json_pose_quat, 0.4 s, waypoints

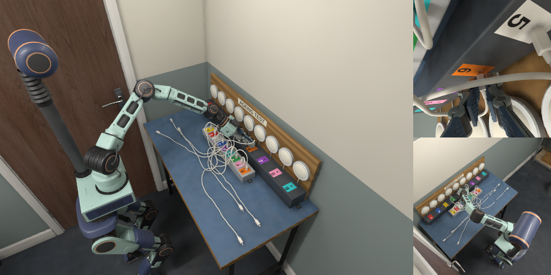R 752 -82 107, 55 -56 -62, 71 70 0, 11. Base. Camera 117 -855 1024, 32 67 -66, 89 -46 -4
{"arm": {"position": [0.752, -0.082, 0.107], "rotation": [0.404, 0.347, 0.829, -0.168], "gripper": 0.011}, "base": [0.000, 0.000, 0.000]}

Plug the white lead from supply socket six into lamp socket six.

{"arm": {"position": [0.751, -0.081, 0.091], "rotation": [0.400, 0.347, 0.831, -0.170], "gripper": 0.006}}
